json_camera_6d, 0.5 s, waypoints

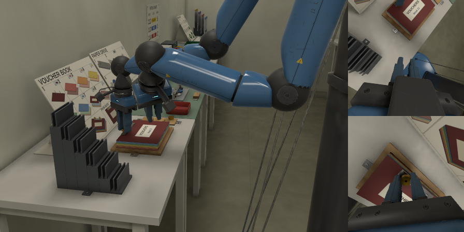R -179 42 1275, 0 94 34, -69 -25 68, 24. L -59 -3 1008, -2 62 79, 93 -27 23, 16. Base. Camera 533, 0 -94 -34
{"right": {"position": [-0.179, 0.042, 1.275], "rotation": [-0.725, 0.232, -0.649, -0.689, -0.247, 0.682], "gripper": 0.024}, "left": {"position": [-0.059, -0.003, 1.008], "rotation": [-0.357, -0.740, 0.571, 0.934, -0.272, 0.231], "gripper": 0.016}, "base": [0.000, 0.000, 0.000]}

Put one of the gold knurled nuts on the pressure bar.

{"right": {"position": [-0.178, 0.043, 1.275], "rotation": [-0.988, 0.049, -0.144, -0.152, -0.336, 0.929], "gripper": 0.039}, "left": {"position": [-0.058, -0.003, 1.008], "rotation": [-0.356, -0.740, 0.571, 0.934, -0.272, 0.231], "gripper": 0.016}, "base": [0.000, 0.000, 0.000]}
